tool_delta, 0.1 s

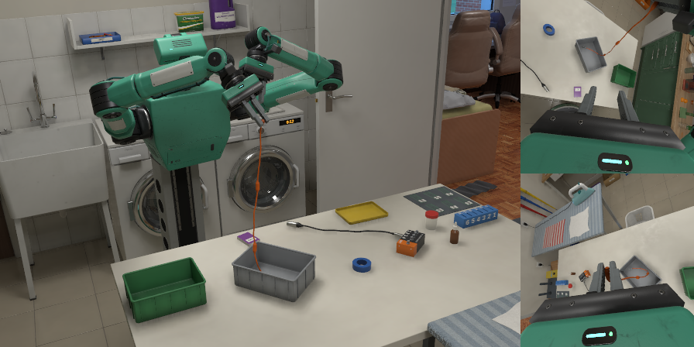R -15 424 1420, 54 72 -43, -83 36 -43, 10. L -40 430 1701, -10 79 -60, -81 -42 -41, 40. Camera 953, -2 38 93, 100 5 0

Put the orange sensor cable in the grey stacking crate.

R477508521496497500490 L500500500
